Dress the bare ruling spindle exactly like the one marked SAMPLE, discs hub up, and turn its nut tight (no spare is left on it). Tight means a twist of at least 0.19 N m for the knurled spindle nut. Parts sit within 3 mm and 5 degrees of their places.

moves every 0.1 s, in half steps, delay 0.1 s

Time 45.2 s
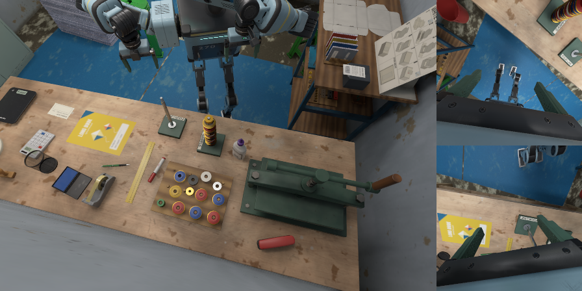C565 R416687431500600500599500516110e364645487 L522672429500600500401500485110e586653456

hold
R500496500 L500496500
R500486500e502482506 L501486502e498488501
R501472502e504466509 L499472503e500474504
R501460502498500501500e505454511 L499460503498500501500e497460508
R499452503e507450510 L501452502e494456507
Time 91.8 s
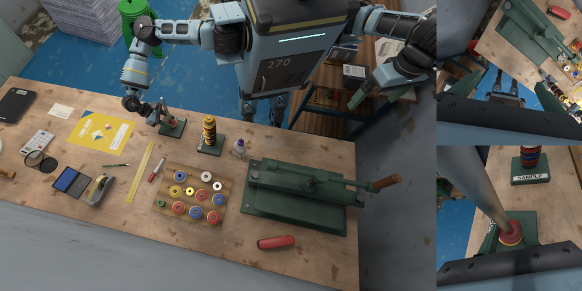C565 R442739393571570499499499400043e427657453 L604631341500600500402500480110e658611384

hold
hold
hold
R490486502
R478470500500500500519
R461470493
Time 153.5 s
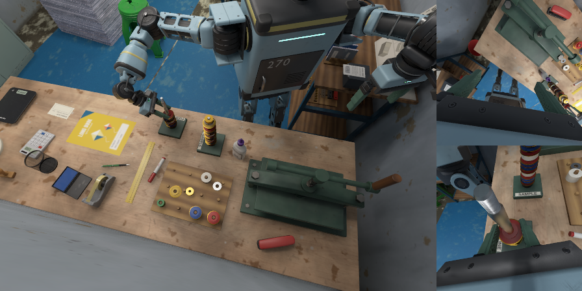C565 R441718393570571498498499400043e431655462 L604631340500600500402500480110e658611384

R458482490
R451492474
R475492441e480506443
R512488414e481506432
R542496403500498500500e483502427
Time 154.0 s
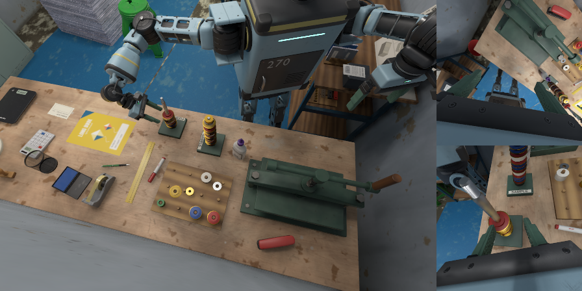C565 R433714384570571498498499400058e428654455 L603631341500600500402500480110e658611384

R558508405e485500428
R566518410e488500430
R571526417500500500500e490498429
R575532422e494494423
R577532421500500500500e498492417
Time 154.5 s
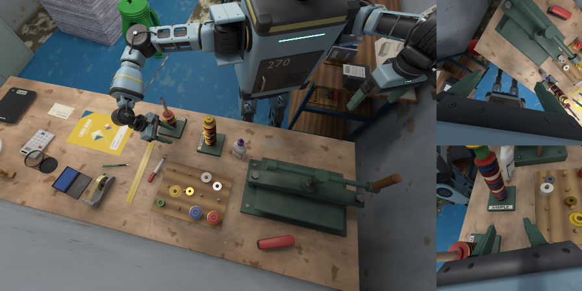C565 R450718360570571500500500400058e424654435 L604631341500600500402500480110e658611384

R574534425500498500500e504486411
R575530422e510480404
R574534425
R575534422498500501500
R576536424
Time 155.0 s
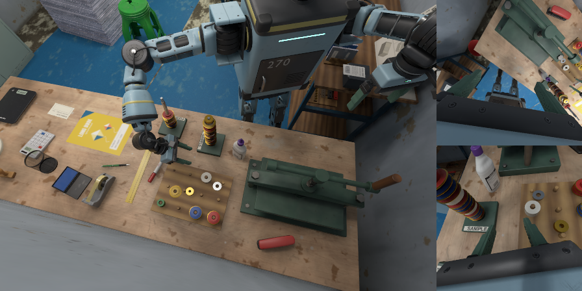C565 R471727340571571501501500400058e426650410 L604631341500600500402500480110e658611384

R574534425
R561526436e535512424
R547520454
R523512476498500501500
R507500491
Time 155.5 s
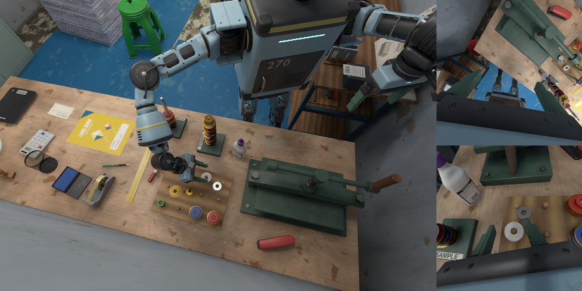C565 R487734324571571501502500400058e435652387 L604631340500600500402500480110e658611384

R498500501500500500500
hold
hold
hold
hold
R500502500
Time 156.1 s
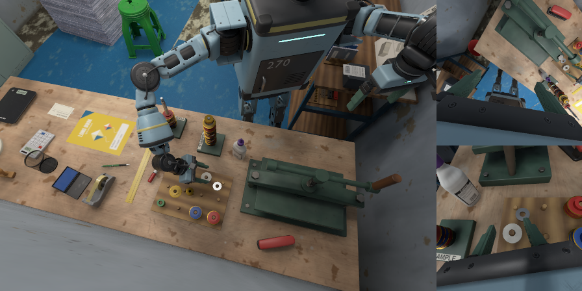C565 R487734323571571501502500400058e436652386 L604631340500600500402500480110e658611384

hold
R500502500
hold
hold
R500520500
R500538500
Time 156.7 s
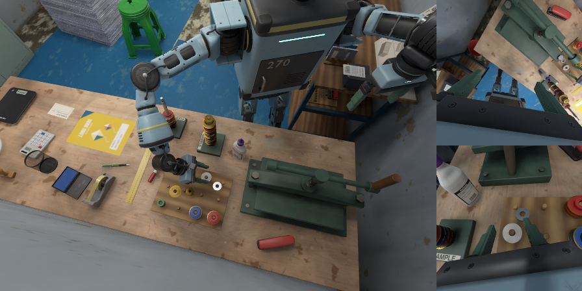C565 R487735323571571501502500400058e436652386 L604631340500600500402500480110e658611384

R500546500
R498540501
R498526501
hold
hold
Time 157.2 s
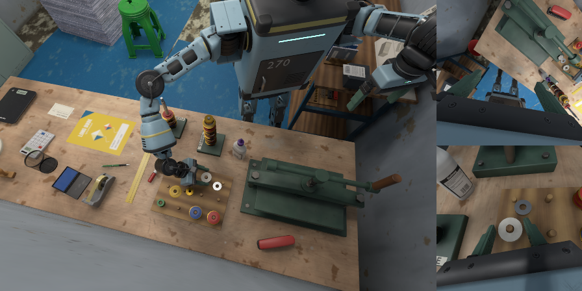C565 R487744323571571501502500400058e438656382 L604631340500600500402500480110e658611384

R500500500500500500478
R500500500
hold
hold
R500496500
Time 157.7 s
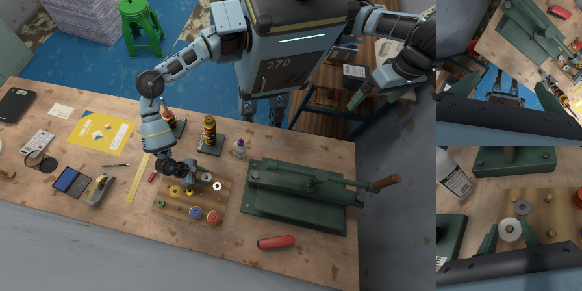C565 R487744323571571501502500400045e439656382 L604631340500600500402500480110e658611384

R500474500
R501450502
R497424508
R490410519
R476416537
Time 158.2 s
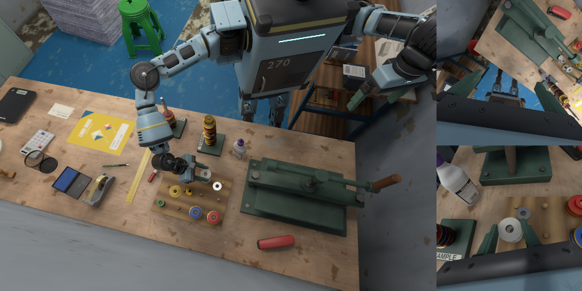C565 R487732324570571501502500400045e435652387 L604631340500600500402500480110e658611384

R464430557
R457436568
R454440571502502499500
R454440571
R454440571e486518597
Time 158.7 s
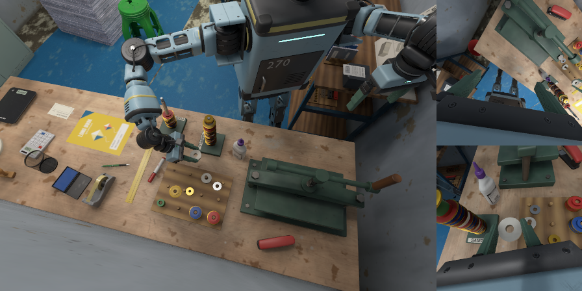C565 R476713340570571500500500400045e425650410 L604631340500600500402500480110e658611384

R454440571e493522593
R454440571501500497500
R454438569
R454442571502500499500
R455444573e511512573
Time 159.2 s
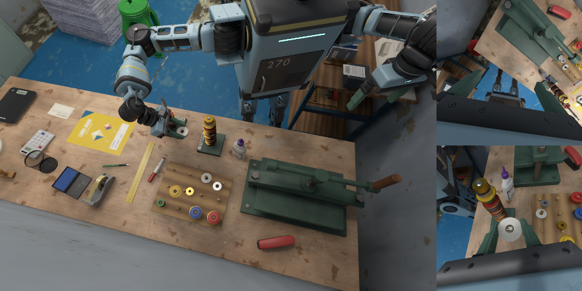C565 R463697359570571499499500400045e424654435 L604631340500600500402500480110e658611384

R451448574500500500500e514514570
R448458578499500498500e516508569
R446468583e519504566
R445482585e521490565
R446494583e519464561
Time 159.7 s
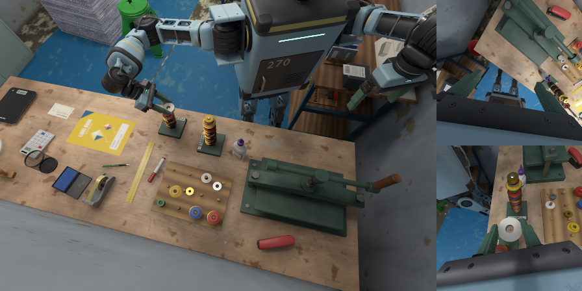C565 R449686380570571498498499400045e428657454 L604631340500600500402500480110e658611384

R455500567e515452550
R467504549e513458534
R482504526
hold
hold
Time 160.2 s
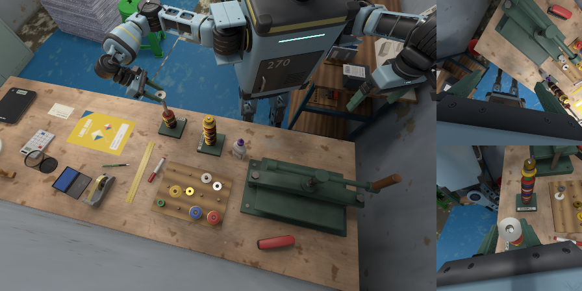C565 R441686393571571499499500400045e432648466 L604631340500600500402500480110e658611384

hold
R500500500
hold
R499498498
R501496497
R501498497
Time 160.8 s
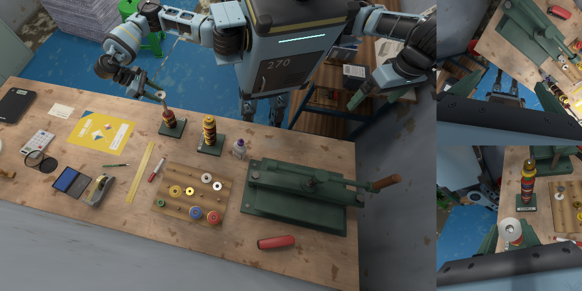C565 R440686393571571499499500400045e432648466 L604631340500600500402500480110e658611384

hold
hold
hold
R500512500
R500524500
R500528500
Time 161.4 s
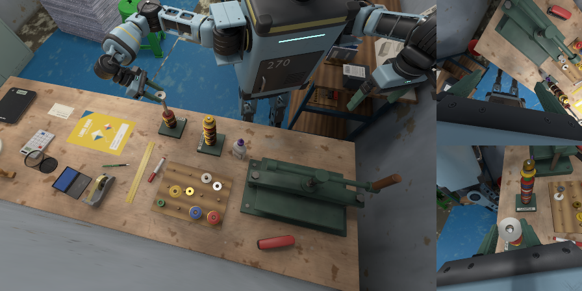C565 R441687393571570499499500400045e432648465 L604631340500600500402500480110e658611384

R500528500
R500528500501502502500
R500530500
R501536502
R499550498
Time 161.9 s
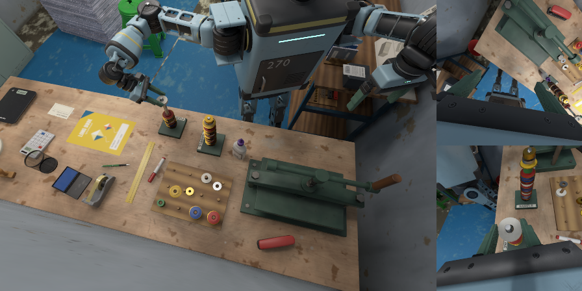C565 R441694393571571499498500400045e432649465 L604631340500600500402500480110e658611384

R499570498
R499586498e496524489
R499578498e496526489
R499558498500500500514
R500532500501500502513
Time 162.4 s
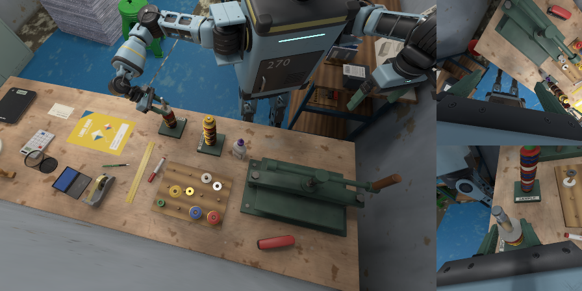C565 R441713393571570499498500400045e431654463 L604631341500600500402500480110e658611384

hold
hold
R500498500498500501500
hold
hold
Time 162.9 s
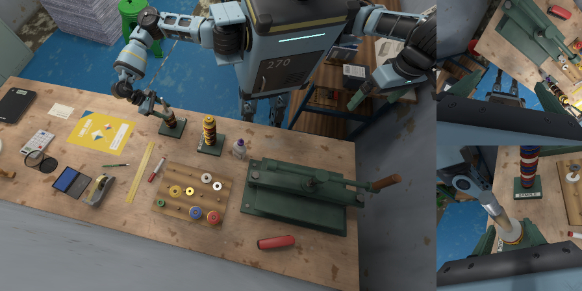C565 R441716393570571499498500400058e431655463 L604631340500600500402500480110e658611384

hold
R489486500
R478476500500500500483
R459484494
R447494480
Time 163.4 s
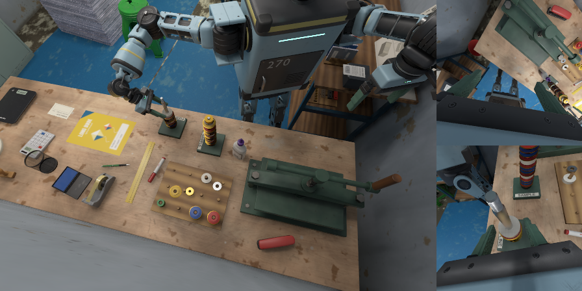C565 R438713393570571498498499400051e430654462 L604631340500600500402500480110e658611384

R467496448502506499500
R499492419500510500500e484508446
R523490403500512500500e485508444
R532492400500512500500e486502441
R541498399500512500500e487500439
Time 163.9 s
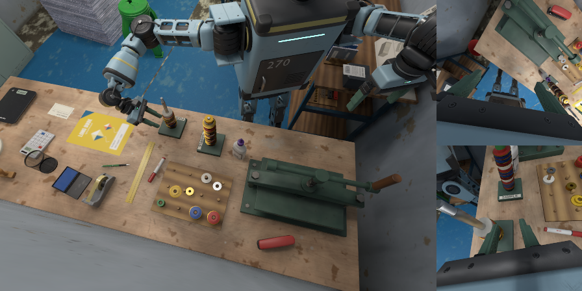C565 R435712375570571494491500400041e426655449 L604631340500600500402500480110e658611384

R546506401500514500500e490496442
R552514405500514500500e493498438
R556518410500512500500
R558520411498512501500
R558520411498514501500
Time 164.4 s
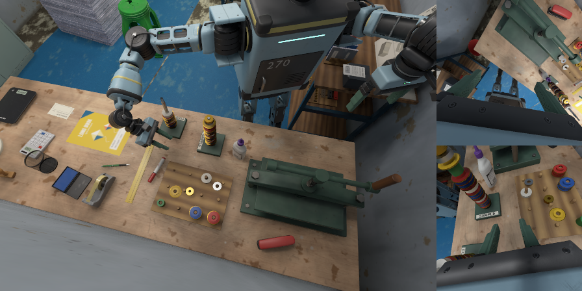C565 R450715346569571485479500402041e424653428 L604631340500600500402500480110e658611384

R557522414500514500500
R556522412500512500500
R556522412498512501500
R559524413498514501500
R559522413498514501500
